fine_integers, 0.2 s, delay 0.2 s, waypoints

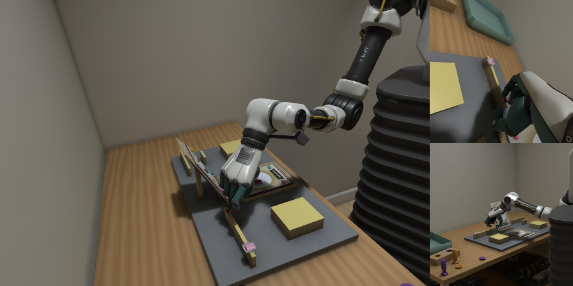R 571 -263 67, 13 -12 -98, 95 31 9, 13, tips 17 28 106, 17 67 108, 6 43 74, -10 40 66, -22 39 59. Base. Camera 917 70 484, -57 -68 -46, -73 68 -9
57069,-26314,6719,17501,23964,-268,1251,1746,2761,10626,1722,6696,10780,599,4327,7387,-966,4002,6565,-2156,3942,5907,0,0,0

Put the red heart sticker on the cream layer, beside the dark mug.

60174,-27949,6803,16214,24271,-580,1364,1744,2752,10627,1671,6705,10747,590,4399,7432,-966,4003,6576,-2156,3943,5937,46,-23,-1
